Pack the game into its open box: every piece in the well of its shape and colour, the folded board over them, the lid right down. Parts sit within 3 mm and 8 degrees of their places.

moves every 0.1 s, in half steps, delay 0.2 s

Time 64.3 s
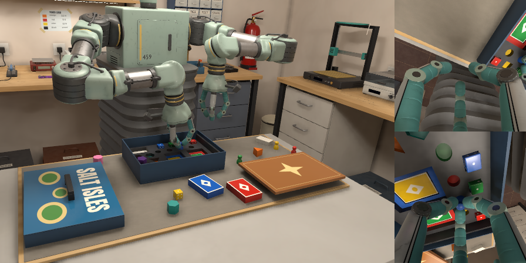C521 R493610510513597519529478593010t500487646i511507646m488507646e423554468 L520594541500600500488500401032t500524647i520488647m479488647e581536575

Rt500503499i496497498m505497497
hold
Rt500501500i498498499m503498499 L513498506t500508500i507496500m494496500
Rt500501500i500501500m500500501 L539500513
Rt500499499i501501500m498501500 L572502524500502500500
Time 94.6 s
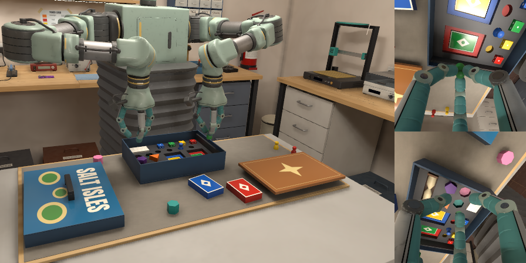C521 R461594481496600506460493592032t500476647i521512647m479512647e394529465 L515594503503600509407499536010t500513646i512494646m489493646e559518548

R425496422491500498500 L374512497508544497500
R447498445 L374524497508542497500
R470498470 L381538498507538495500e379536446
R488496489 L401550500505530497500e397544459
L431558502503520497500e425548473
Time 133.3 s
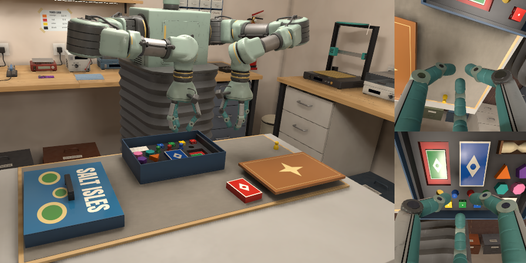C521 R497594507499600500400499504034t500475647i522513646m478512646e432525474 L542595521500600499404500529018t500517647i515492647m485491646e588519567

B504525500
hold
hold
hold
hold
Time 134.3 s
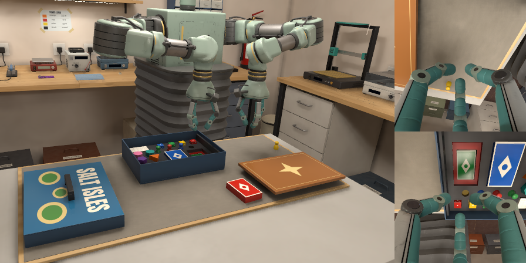C521 R509594513500600500400500504034t500475647i522513646m478512646e447525482 L554594528500600500404500529018t500517647i515492647m485491646e603519575

hold
hold
hold
hold
R516498479t500495499i504502500m496503500 L525498514500508500500
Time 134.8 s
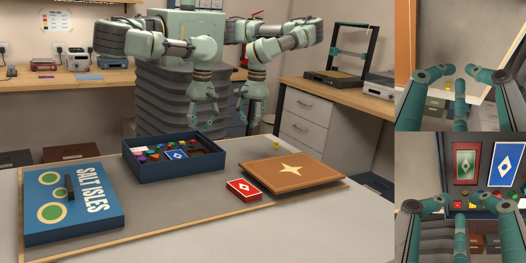C521 R508594513500600500400500505034t500475647i522513646m478512646e446525482 L553594527500600500404500530018t500517647i515492647m485491646e603519575

R530498454t500487499i511506500m488507500 L550500526500516500500
R548500422500498500500t500481499i517510500m483510500 L576504536500528500500
R561502405499496501500t500485500 L589510542500536500500
R568504394t500491500 L592516545500542500500
R570506388497496500500i504502500m496502500 L590524543500544500500
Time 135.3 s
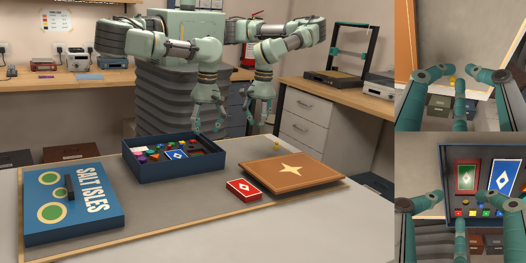C521 R513594505500600500400500504062t500460646i533519647m466519646e447525482 L561595531500600500408500539018t500517647i515492647m485491646e607518579

R569510387499494499500 L582540541500544500500
R567516386499494499500 L573554536500542500500
R566524387499494499500 L553562528500532500500
R566530390 L533560517499522499500
R562544397499496499500 L516544509
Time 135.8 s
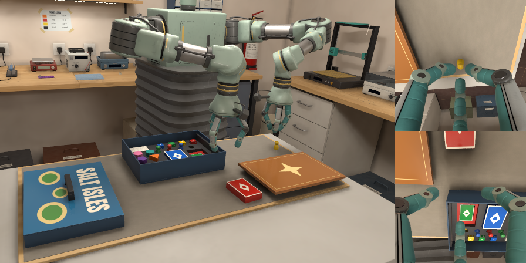C521 R528597482499600500400499500075t500455646i539523647m461522646e457525483 L578603539500600500423500564018t500517647i515492647m485491646e616519592

R554556406
R539566433 L500506503
R523562456497498500500
R510544480
R504522493
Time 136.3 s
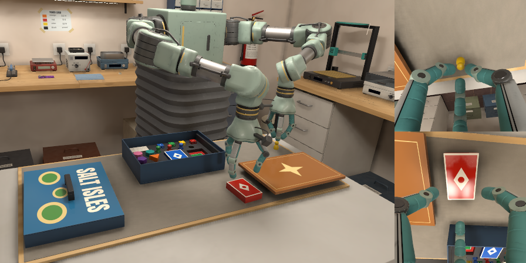C521 R539607463499600501400499498075t500455646i539523647m461522646e473531486 L582610540500600499428501570018t500517647i515492647m485491646e618524595

R500506500499500499500
hold
hold
hold
hold
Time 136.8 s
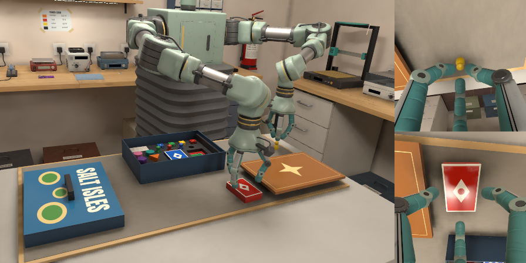C521 R540612461499600500400499498075t500455646i539523647m461522646e476535487 L581610540500600499428501569018t500517647i515492647m485491646e618524595

hold
L497498500
R496496504
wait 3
R499506501 L497508503500494500500
R497516500 L497520503500490500500
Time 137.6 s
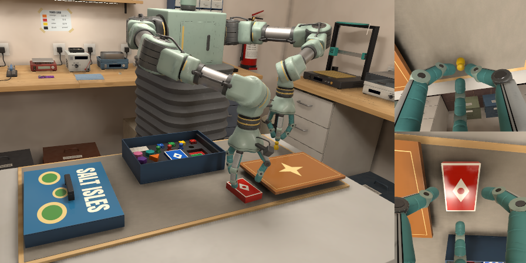C521 R540612462499600500400499498075t500455646i539523647m461522646e476535487 L581610540500600499428501569018t500517647i515492647m485491646e618524595

R497526503 L497530503500490500500
R497526503 L499530501
R497518503 L499520501
hold
hold
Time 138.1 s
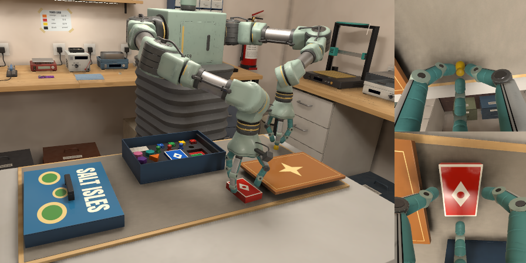C521 R540616462499600500400499498075t500455646i539523647m461522646e476538487 L581614540500600500425500566018t500517647i515492647m485491646e618527594

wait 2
Rt500508500i493496500m507496500
R499498501t500512500i490494500m510494500
Rt500512500i490494500m510494500
Rt500500499i498498500m501500500
Rt500502499i496495498m501500499
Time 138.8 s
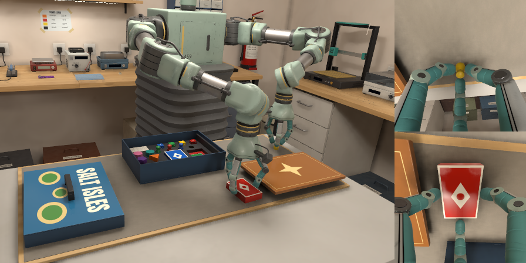C521 R540617461499600500400499498065t500460647i535521647m465520646e476538487 L581615540500600499425500566018t500517647i515492647m485491646e618528594

Ri495494498
R497482503t500507499i493493498m504497499
R499456504i494494499
R496422507
R488394516499502499500
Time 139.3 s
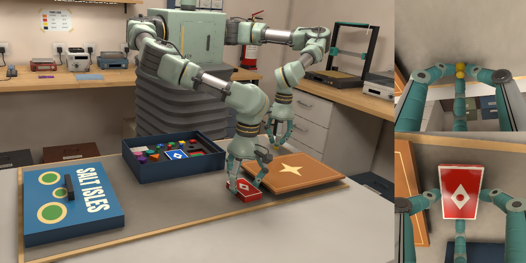C521 R540616461499600500400499498061t500460646i534521646m469518646e476538487 L581615540500600499425500566018t500517647i515492647m485491646e618528594

R474390535501502496500
R457404560501504493500i495493498m502499499
R439432583502504491500
R428460599502504491500
R420480608502504491500
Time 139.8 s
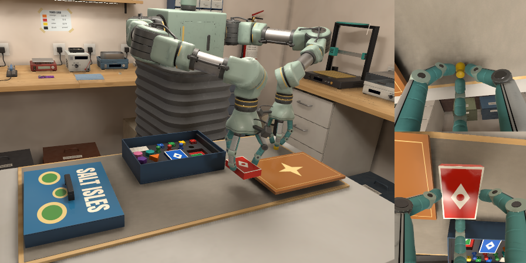C521 R537599466501600500400501499060t500460647i534521647m470517646e468527484 L581615540500600499425500566018t500517647i515492647m485491646e618528594

R417492611501506490500
R417498614502506489500 L499498501
R419502615504506490500
R424516609502504491500
R429538597503504494500i495492499m502499500
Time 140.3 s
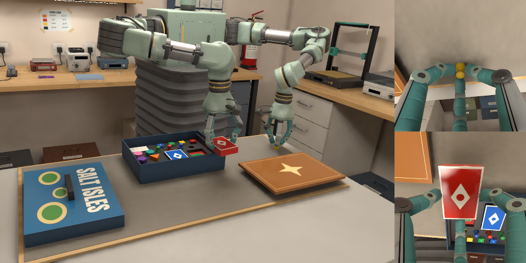C521 R522594486508600500400508502060t500460647i534521646m470518645e447525482 L581615540500600499425500566018t500517647i515492647m485491646e618528594

R445556577501502496500
R465564552
R480554528
R492534515
R497514506
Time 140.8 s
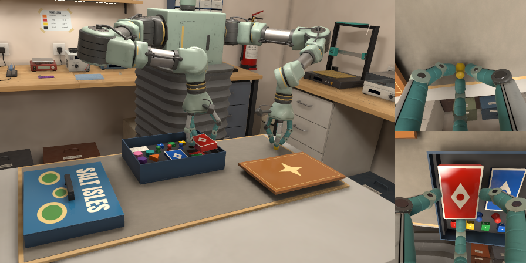C521 R509602504513599500401513505061t500460647i535520647m470518646e435532483 L581615540500600499425501566018t500517647i515492647m485491646e618528594

hold
hold
Rm500498500
hold
hold
hold
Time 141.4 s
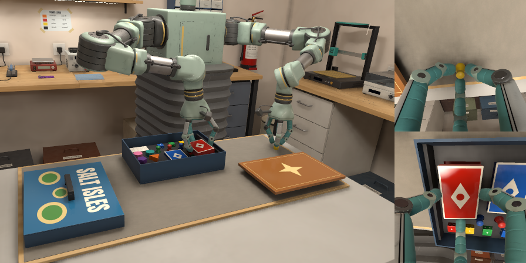C521 R508607505513599501401513505061t500460647i535520647m470518646e435535483 L581615540500600499425500566018t500517647i515492647m485491646e618528594

R501496501
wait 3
R501502501
R501506501499500499500
R500508500
R499508501
R496508502
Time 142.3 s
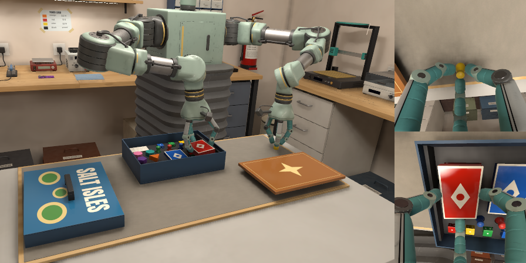C521 R509607505513599501401513505061t500460647i535520647m470517646e435535483 L581615540500600499425500566018t500517647i515492647m485491646e618528594

R493510505
R496510504
R496508504
R500504503
hold
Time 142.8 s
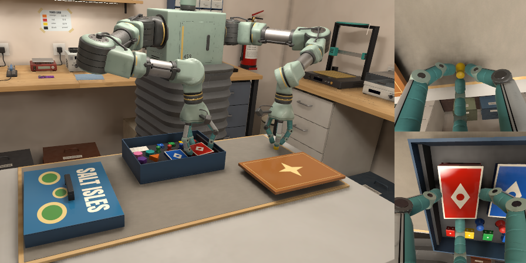C521 R508610505513599500401513505061t500460647i535520647m470517646e435537484 L581615540500600499425500566018t500517647i515492647m485491646e618528594

hold
hold
R499498501t500505499i495495499m501500500 Lt500495500i496502500m503502500
Rt500502500i498498500 Lt500494500m504502500
Rt500499500i501500500m499500500 Lt500494500i496502500m504502500
Rt500498500i502501500m498501500 Li496502500m504503500
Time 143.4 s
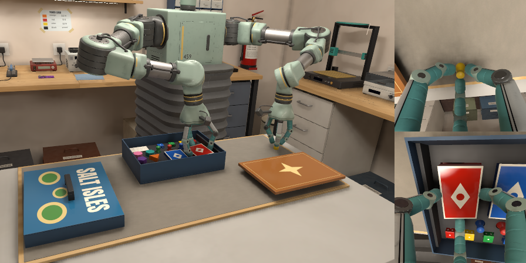C521 R508611505513599500401513505061t500460647i535520647m470517646e435537484 L581615540500600499425500566017t500516647i514492647m485491646e618528594

Rt500497500i503501500m496502500 Lt500497498i497502498m503502498
Rm497502500 Lt500495497i494504496m506504496
Rt500499500i501500500m495503500
Lm505503497
R500496503 L499494501
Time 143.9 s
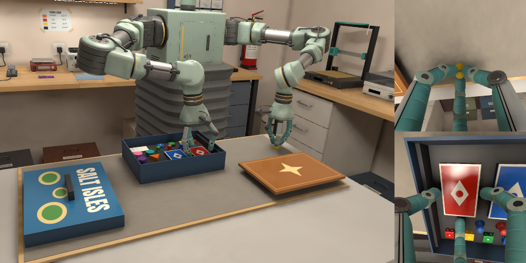C521 R508611505513599500401513505067t500457647i538521647m467519646e435538484 L581615540500600499425501566010t500512647i511493647m488493647e618528594

R500484503 L492468500500498500500
R500470503 L483438498497496500500
R501450499500500503500 L457414491496490502500
R503438494500500506500m499501501 L431406484495482503500
R506430478499500510500i499500500 L401416476493474505500
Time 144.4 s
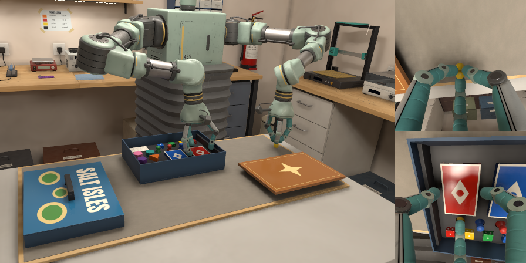C521 R508609505513599500401513505070t500457647i538521647m464521646e435537484 L580612539500600499424501565010t500512647i511494646m488493646e617526594

R511432461499500513500 L385432469492470503500
R515442438499500516500i499500499 L371452467490466505500
R518456423499500516500 L365468465490464505500
R518474420499500513500 L362480465490462505500
R516486431499500510500 L361490464489462503500
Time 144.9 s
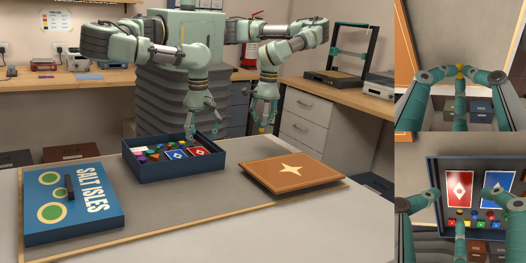C521 R509597499507600500400507505070t500457647i537521647m462522647e438528483 L562596534499600494414502551010t500512647i511494646m488493646e611519585

R510494456499500507500 L359496465488462505500
L359502465486464504500
L359506465487464502500e392536414
L362514465489466501500e387536420
L365528465490468502500
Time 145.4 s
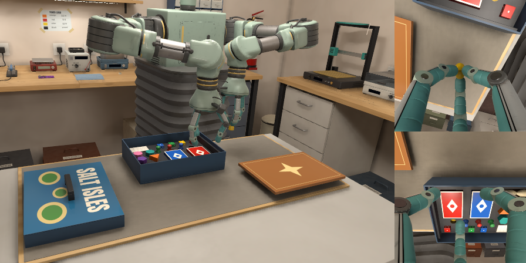C521 R512594487500600500400500505070t500457647i537521646m462522647e443524483 L533594526499599486404503527010t500512647i511494646m488493646e595521566

L375542469490474502500
L404554476493482502500
L435556485494490500500i495502498
L468542493
R502496504 L487522499
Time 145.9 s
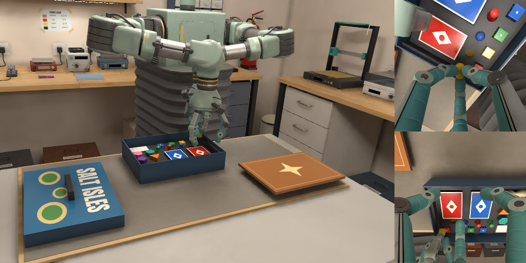C521 R512594486500600500400500505070t500457647i537521646m462522647e443523483 L507601518502598480400504507010t500512647i511494646m488493646e571529552

hold
hold
hold
hold
L500498503
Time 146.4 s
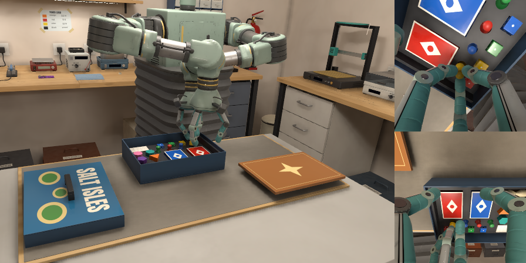C521 R512594487500600500400500505070t500457647i537521646m462522647e443523483 L503606517503598479400504505010t500512647i511493646m488493646e567533550

L502498504
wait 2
L500502503
L500506503497500500500
L499510501
L500508503
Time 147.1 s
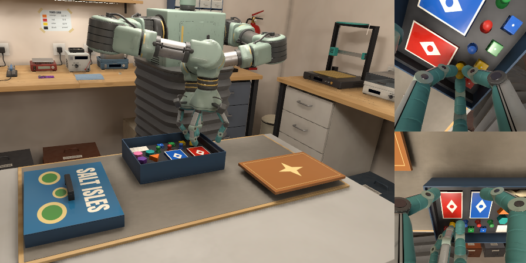C521 R512594487500600500400500505070t500457647i537521646m462522647e443523483 L503607517502598479400504505010t500512647i511493646m488493646e567533550

L499506504
L500506506
L500508506
L500512506
hold
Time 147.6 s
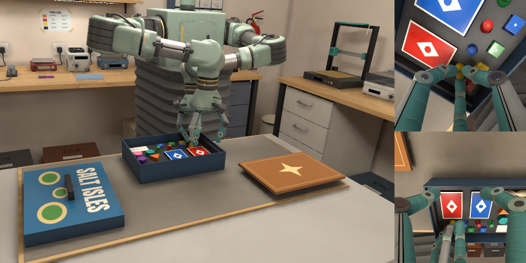C521 R512594487500600500400500505070t500457647i537521646m462522647e443523483 L503609517502597477400504505010t500512647i511493646m488493646e567535550

L500504503
hold
Li495504497m506502497
hold
hold
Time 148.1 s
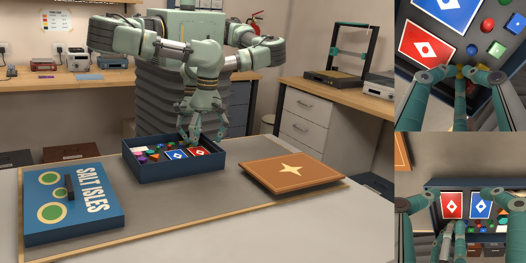C521 R512594487500600500400500505070t500457647i537521646m462522647e443523483 L503610517502597477400504505010t500512647i511493646m488493646e567536550

R525498493500494497500t500501499i499499500m502499499 Lt500498499i497502499m503501499
R550498483500486494500t500505499i494497499m506496499 Lt500499500i500499500m499500500
R579500472499476489500t500503500i497499500m503498500 Lt500502500i501499500m498499500
R594502464499468486500t500502500i498499500m503499500 Lt500503500i502498500m497499500
R601506462502462483500t500504499i495497499m505497499 Lt500503500i502499500
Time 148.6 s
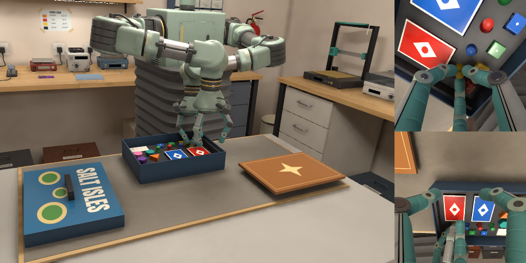C521 R516594485501600500400501500064t500459646i534520646m465520646e445524482 L503610517502597477400504505011t500512647i512493647m487492646e567536550

R600510461503460481500t500501500i499499500m502499500 L500496503i502499500
R598516462503460481500t500504499i495497499m505497499 L500486503t500502500m500501500
R596522462503460481500t500500501i502501501m498501501 L503472503t500502500m500501500
R594536464503462481500 L518456500m500500501
R587550465505464483500 L541446496
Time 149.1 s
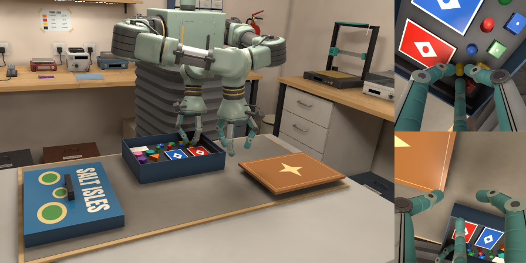C521 R537596477513599504404513475055t500463646i531518645m470517646e458527483 L503610517502597477400504505017t500516647i514491647m485492646e567536550

R567560474504472487500 L575446492500494503500
R543558485502482491500 L603452487503490505500
R521542495 L625464483506486508500m500500499
R507520501500496497500 L635472481508484509500e605498559
L638480481509482511500
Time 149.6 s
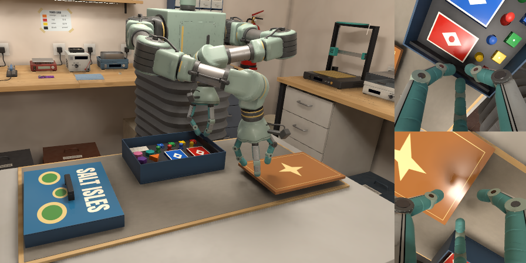C521 R551607471520597511413523456060t500462647i533519646m467519647e473536486 L515600515501598478400502502018t500517647i514491647m485491647e576529554

L638486481508480512500
L638490481508478512500
R500498503 L639494480508478512500
L641494481508476515500
L641496481508476515500
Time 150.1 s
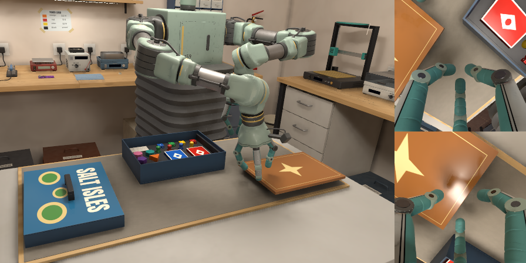C521 R552609470521597511414524455060t500462647i533519646m467519647e473538486 L543597511496599484401494488018t500517647i514491647m485491646e595529566

L641498481506476514500
L639500480506478514500
L638504481506478514500
L638506481504480514500
L638510481504480514500
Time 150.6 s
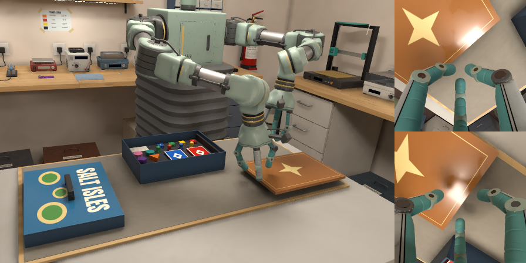C521 R552609470521597511414524455060t500462647i533519646m467519647e473538486 L571598507488599488405485472018t500517647i514491647m485491646e606530577

L636516483502482513500
L634528483503482511500
L625538483502484510500
L597546488
L566550492
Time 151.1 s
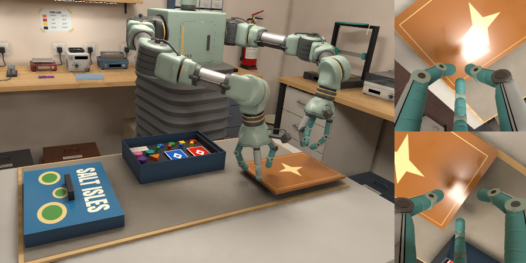C521 R552609470521597511414523455060t500462647i533519646m467519647e473538486 L599601502480597489412477459018t500517647i514491647m485491646e608533580

L534536498
L514520502
hold
hold
hold
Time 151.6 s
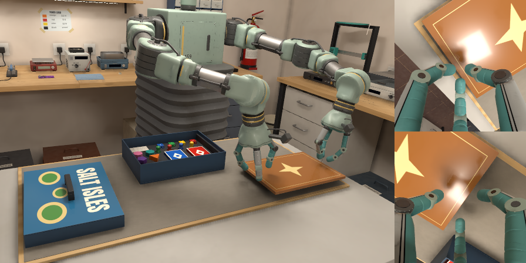C521 R552609470521597511414523455060t500462647i533519646m467519647e473538486 L610609500478597489414475456018t500517647i514491647m485491646e603539575

hold
hold
L495496503
hold
L493494505
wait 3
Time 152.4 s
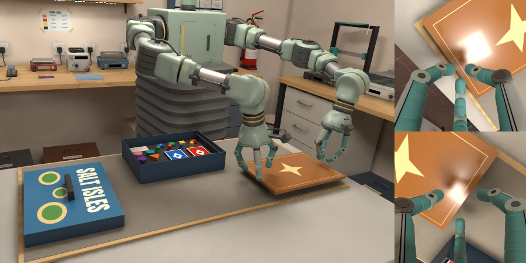C521 R552609470521597511414523455060t500462647i533519646m467519647e473538486 L610609500478597489414476456018t500517647i514491647m485491646e603539575

L497498503t500504500i504498500m497498500
R500498503 L499500501t500512500i511494500m489494500
L499500501t500520500i518490500m483490500
R500500503
R499506504 L499504504m490494500
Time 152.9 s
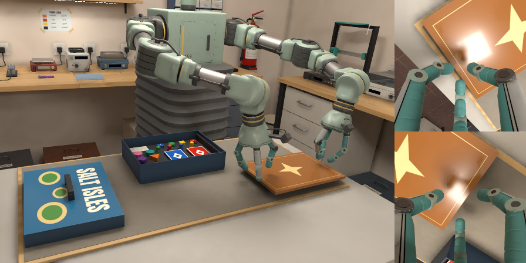C521 R552609470521597511414523455060t500462647i533519646m467519647e473538486 L610609500478597489414476456031t500524647i520488647m480488646e603539574

R499512504 L497512506
R499516504 L496518504
R500518503 L495520503
R502516504 L493516502
R503512505 L490510502
